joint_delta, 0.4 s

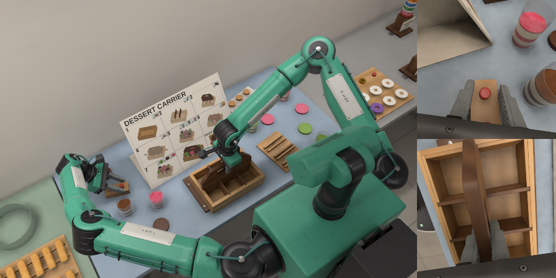R joints 114 9 -117 111 -73 61 1, 450 35 105, 0 0 -100, 100 1 0, 12. L joints 93 46 -122 55 -30 89 56, 638 387 44, -34 -62 -71, -87 49 -1, 34. Torso joints 569. Base. Camera -158 456 1280, 52 -30 -80, -53 -84 -3

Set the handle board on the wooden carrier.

R500500500501500500501520 L500499500500501500501466 B500500500
